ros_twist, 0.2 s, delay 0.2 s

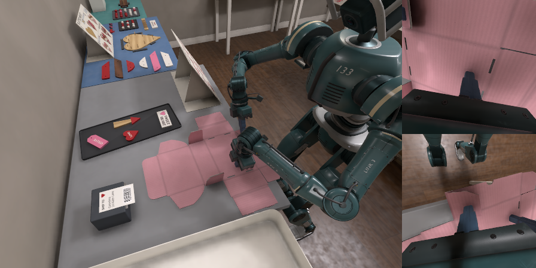R 357 -104 33, -3 34 -94, -8 94 34, 0. L 442 51 16, 2 -26 -96, -2 96 -26, 0. Base. Camera 695 556 756, -15 -69 -71, -96 27 -5

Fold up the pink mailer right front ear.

right_twist: {linear: {x: 0.000, y: 0.000, z: 0.000}, angular: {x: 0.00, y: 0.00, z: 0.00}}
right_gripper: {position: 0.000}
left_twist: {linear: {x: 0.000, y: 0.000, z: 0.000}, angular: {x: 0.00, y: 0.00, z: 0.00}}
left_gripper: {position: 0.000}
cmd_vel: {linear: {x: 0.000, y: 0.000}, angular: {z: 0.00}}
